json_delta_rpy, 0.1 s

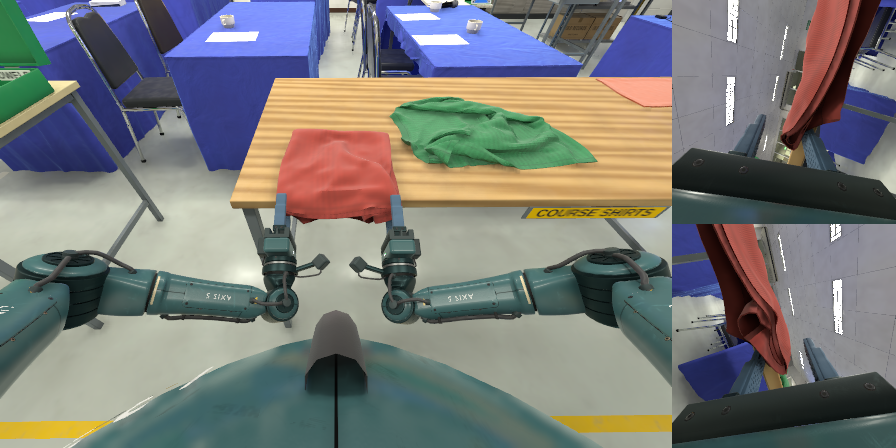R 529 -124 810, 95 0 33, -33 1 95, 54. L 530 114 814, 94 3 33, 33 2 -94, 50. Base. Head 0 48. Camera 108 0 1225, 67 0 -74, 0 -100 0

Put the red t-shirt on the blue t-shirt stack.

{"right": {"position": {"x": 0.5, "y": 0.1, "z": 2.0}, "rotation": {"roll": 0.0, "pitch": 0.4, "yaw": 0.0}}, "left": {"position": {"x": 0.7, "y": 0.0, "z": 1.8}, "rotation": {"roll": -0.2, "pitch": 0.4, "yaw": 0.0}}}
